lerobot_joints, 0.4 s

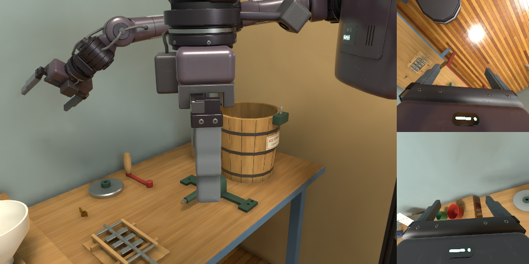R joints 83 14 -88 35 -34 -33 -27, 856 -220 377, 78 -25 -58, -59 -59 -55, 110. L joints -31 132 31 108 -70 30 136, 459 323 429, 0 0 -100, 0 100 0, 110. Torso joints 790. Base. Camera 475 632 573, -3 -94 -34, -100 4 -2
{"right_j1.pos": 83.0, "right_j2.pos": 14.0, "right_j3.pos": -87.7, "right_j4.pos": 35.2, "right_j5.pos": -34.3, "right_j6.pos": -33.4, "right_j7.pos": -27.2, "right_grip.pos": 100, "left_j1.pos": -31.4, "left_j2.pos": 131.5, "left_j3.pos": 30.9, "left_j4.pos": 108.2, "left_j5.pos": -70.3, "left_j6.pos": 30.0, "left_j7.pos": 135.7, "left_grip.pos": 100, "t1.pos": 790.0, "forward.pos": 0.0, "left.pos": 0.0, "turn_left.pos": 0.0}

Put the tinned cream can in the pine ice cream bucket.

{"right_j1.pos": 87.2, "right_j2.pos": 15.9, "right_j3.pos": -98.9, "right_j4.pos": 33.8, "right_j5.pos": -50.4, "right_j6.pos": -22.9, "right_j7.pos": -22.2, "right_grip.pos": 100, "left_j1.pos": -31.4, "left_j2.pos": 131.5, "left_j3.pos": 30.9, "left_j4.pos": 108.2, "left_j5.pos": -70.3, "left_j6.pos": 30.0, "left_j7.pos": 135.7, "left_grip.pos": 100, "t1.pos": 790.2, "forward.pos": 0.1, "left.pos": -0.2, "turn_left.pos": 0.0}
